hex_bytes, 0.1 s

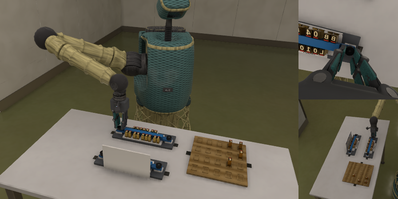R -129 767 1110, 0 100 -1, -94 1 33, 24. Base. Camera 1703, 1 49 87, 100 -2 0

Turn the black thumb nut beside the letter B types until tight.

80080E8007EF8026E8A76800800800
